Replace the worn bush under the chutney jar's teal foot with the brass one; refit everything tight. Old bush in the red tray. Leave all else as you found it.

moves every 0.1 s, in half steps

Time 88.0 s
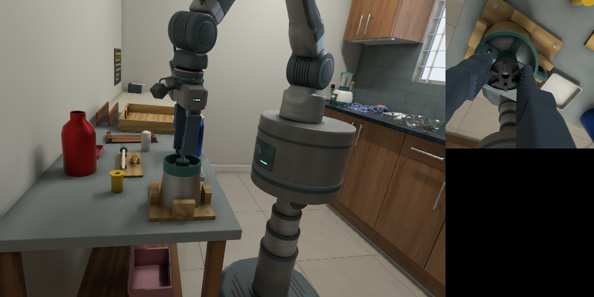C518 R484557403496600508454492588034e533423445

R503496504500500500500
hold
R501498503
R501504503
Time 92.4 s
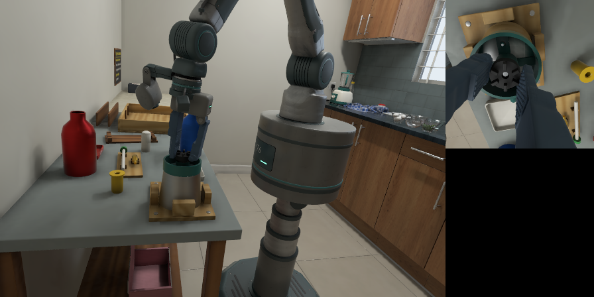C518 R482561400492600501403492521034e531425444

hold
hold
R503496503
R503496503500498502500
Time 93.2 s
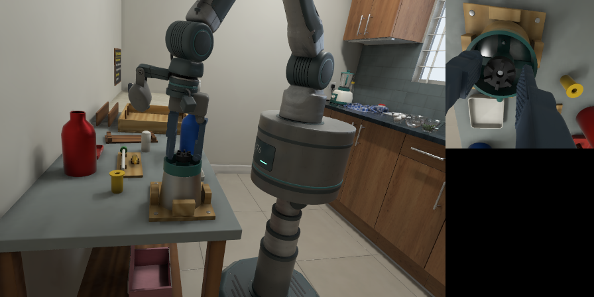C518 R480561399493600499401493488045e530425444

R506496484500404498500
R511498482500394498500
R515498484499390497500
R518498487499388497500
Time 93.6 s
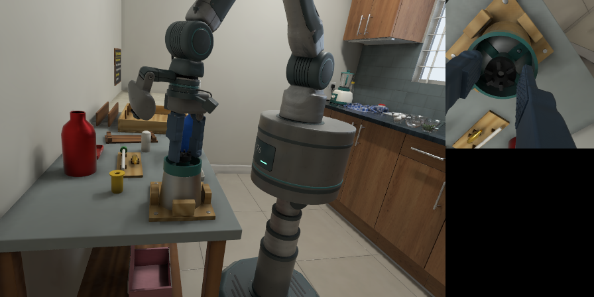C518 R482562395496600495437494422045e530426443

R518498493500388497500
R521498496500388500500
R524498501500388500500
R525498506502386500500
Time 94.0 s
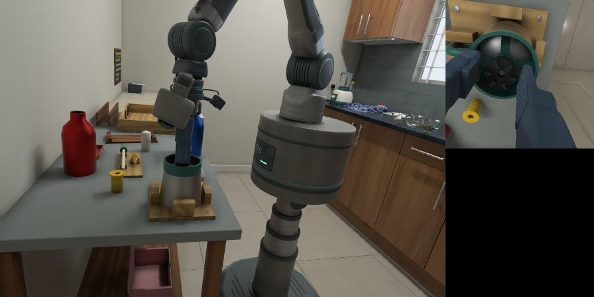C518 R487562394500600495515495401045e531426443

R522498509502388498500
R520498511500388498500
R516498517500388500500
R514498521500388500500
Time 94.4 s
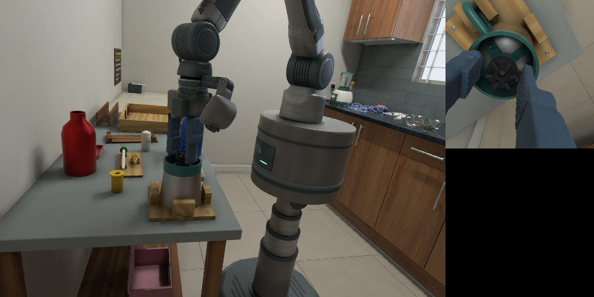C518 R490562396503600498583496444045e532425443

R511498522500388500500
R505498522500388500500
R501498523501388502500
R498498524500388502500
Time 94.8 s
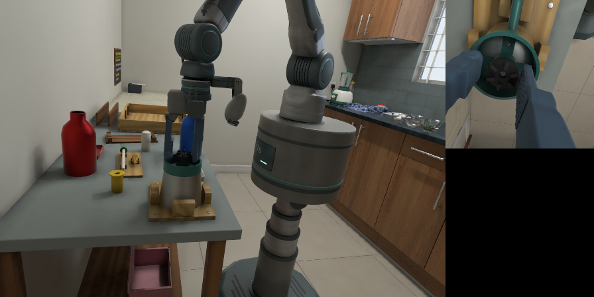C518 R491562400502600501597497523045e532424444

R493498523500388500500
R489498519500388500500
R485498517499388502500
R485498513499390501500
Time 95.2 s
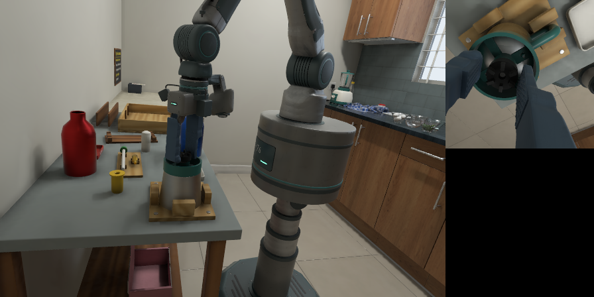C518 R488562404501600501549498587045e532423445

R483498510497398500500
R483498505497408499500
R488498503498426500500
R494498498498446500500
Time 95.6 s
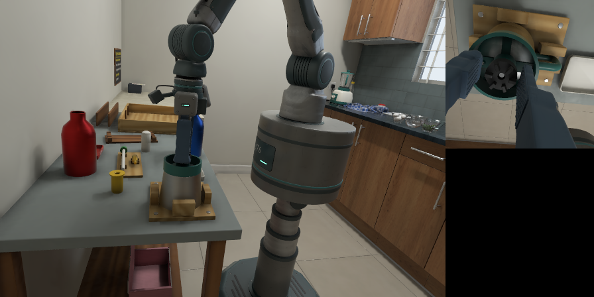C518 R485562405500600500489500599045e530424446

R498496498500470500500
R498496498500490502484
R502498498
hold
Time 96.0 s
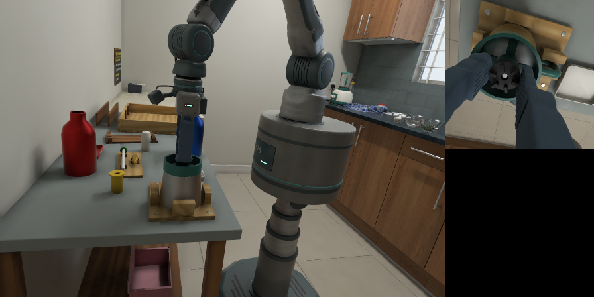C518 R485562404500600500480500598035e530424446

hold
R502498502
R502498502500500500494
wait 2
R504498503498518500500
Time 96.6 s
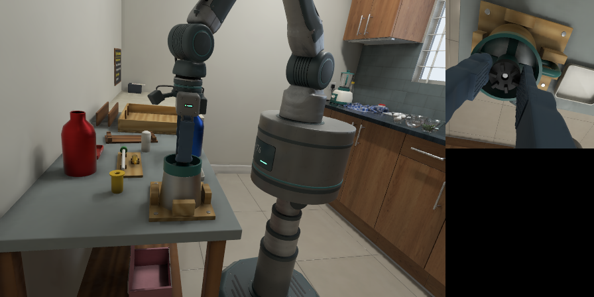C518 R485562404500600500482500598034e530424446

R507498504498540500500
R512498502500562500500
R514498501500580500500
R516498497500596500500
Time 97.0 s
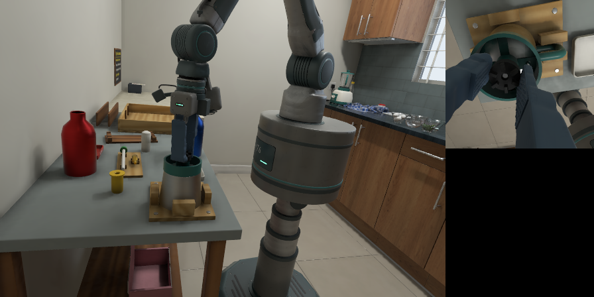C518 R487562404500600500523500597034e531424446

R515498494500608500500
R513498490498612501500
R511498487498612501500
R508498485499612501500
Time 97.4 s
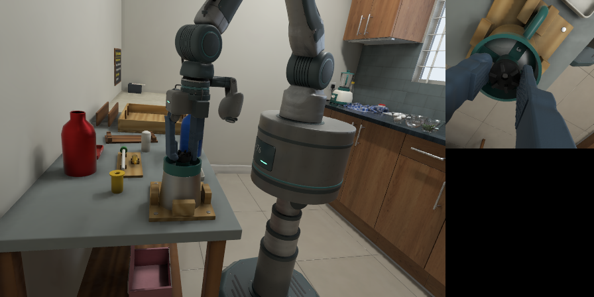C518 R490562401500600501591500542034e532424444

R505498484499612502500
R501498484499610502500
R500498484500610502500
R495498486498612502500
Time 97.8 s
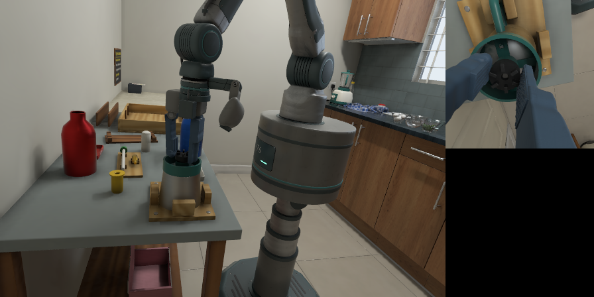C518 R490562398501600501592500462034e532425443

R492498488499612502500
R488498491499612503500
R486498493500612503500
R485498496500612503500
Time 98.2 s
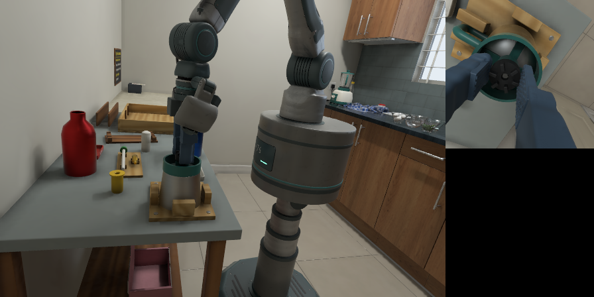C518 R487562395501600499534499406034e531426442

R483498498501612503500
R483498504501612502500
R484498507502612502500
R486498511502612502500
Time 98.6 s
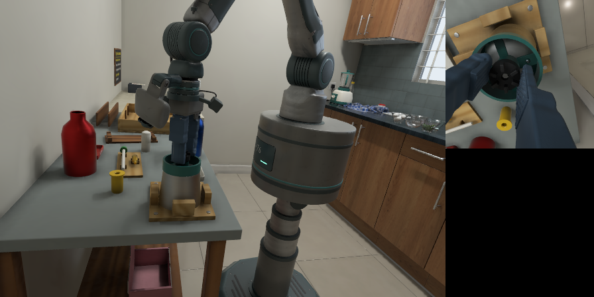C518 R484562395500600499463499407034e530427442

R488498513502610499500
R491498515502610499500
R494498517501610501500
R498498518502604501500
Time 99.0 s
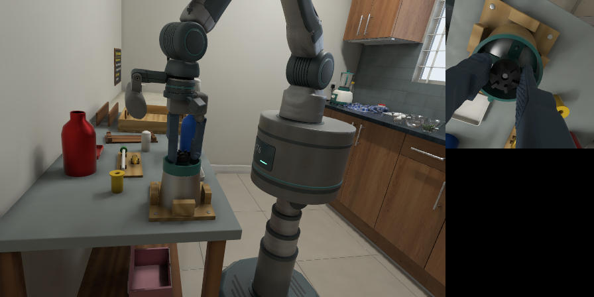C518 R482562398499600499404499472034e529427443

R500498517503592499500
R500498512500572498500
R502498510500552500500
R503498508500528500500
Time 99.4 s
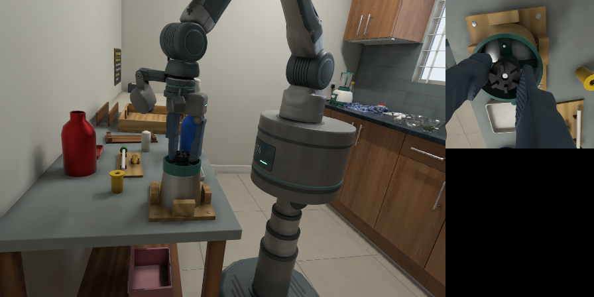C518 R481562400499600500402500520034e528426444

hold
hold
hold
R503498504500500500511
hold
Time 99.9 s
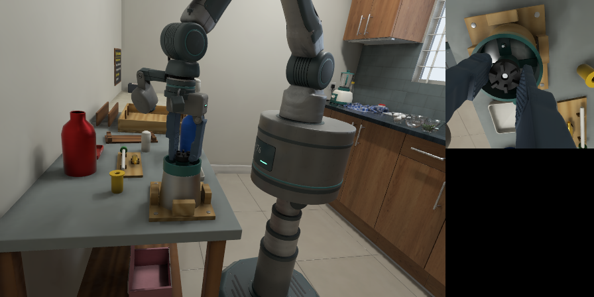C518 R482563400499600500402499521040e528426444

hold
hold
R498498500500490498500
R493498497500472498500
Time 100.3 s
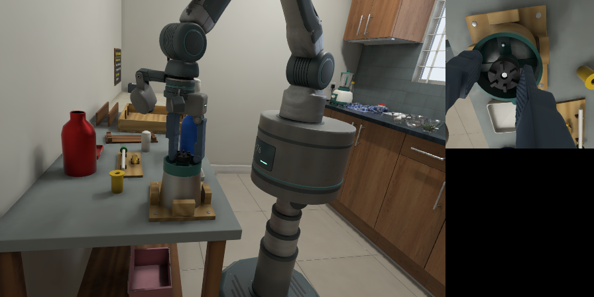C518 R481563400500600500401500516046e528427444

R493496493500450500500
R499496488500428500500
R506496486500410500500
R508498485498398500500
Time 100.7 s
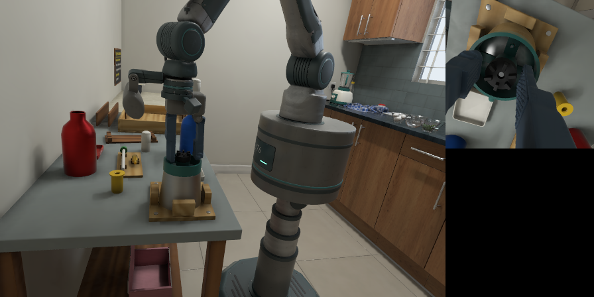C518 R481563398500600501405501469046e528428442

R511496485498392499500
R514496487498388499500
R519498490498388499500
R521498494500388500500
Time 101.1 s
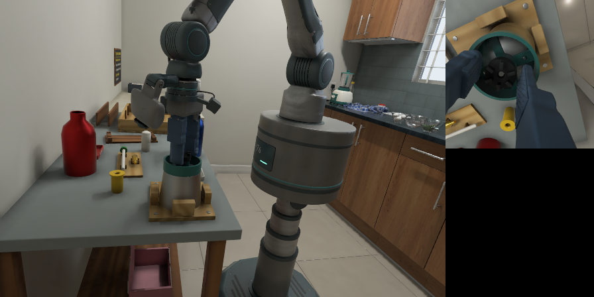C518 R484563394500600500466500406046e529428441

R522496499500388500500
R521496503498388499500
R520498508498388498500
R518498511498388500500
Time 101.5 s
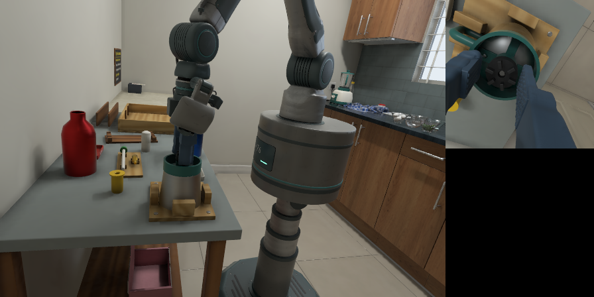C518 R488563395500600500547500412046e531426441

R518498514500388500500
R515496517501390498500
R511498520501390499500
R507498522499388498500
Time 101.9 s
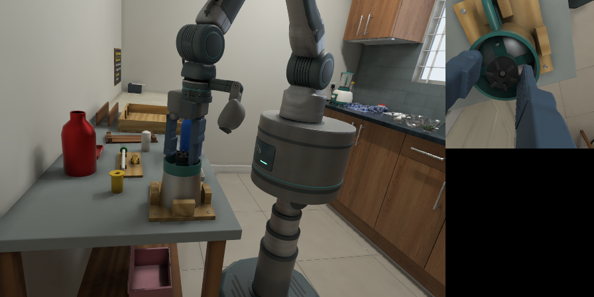C518 R491563398500600500597500474046e533425442

R505498524499388498500
R500496524500388500500
R495496522500388500500
R493498519500388500500
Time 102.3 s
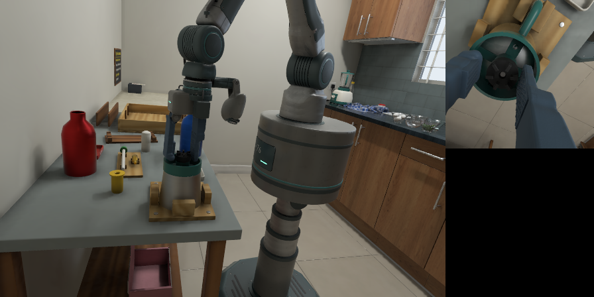C518 R490562402500600500584500554046e533423445

R489498517500388500500
R485498516500388500500
R483496511500394500500
R483498507500402500500
